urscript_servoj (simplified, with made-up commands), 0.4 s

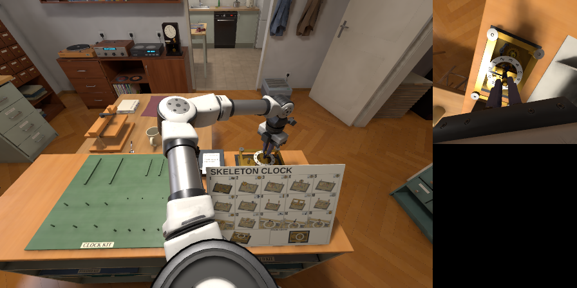R joints -20 101 101 93 79 78 -14, 735 -239 128, 0 -1 -100, -83 -55 0, 13. Torso joints 669. Base. Camera 251 -2 663, 70 -2 -71, -3 -100 0
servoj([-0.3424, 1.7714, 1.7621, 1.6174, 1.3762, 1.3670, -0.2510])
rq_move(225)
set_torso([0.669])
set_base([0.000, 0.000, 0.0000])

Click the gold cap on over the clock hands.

servoj([-0.3417, 1.7611, 1.7727, 1.6151, 1.3865, 1.3570, -0.2495])
rq_move(255)
set_base([0.000, 0.000, -0.0001])
